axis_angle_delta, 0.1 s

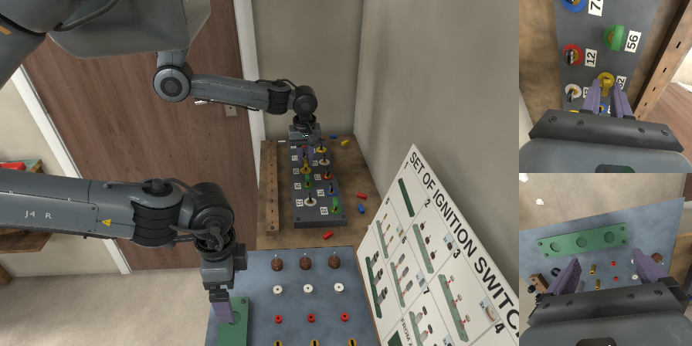R 90 -237 108, 0 0 -100, 0 100 0, 94. L 281 272 42, 0 1 -100, -100 1 0, 22. Base. Camera 211 -603 652, -8 80 -59, 99 2 -10

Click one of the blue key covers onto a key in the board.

right position: 0.0 0.0 0.0
left position: 0.9 -1.1 3.0; rotation: -0.45 -0.12 0.89 0.6
base: 0.0 0.0 0.0
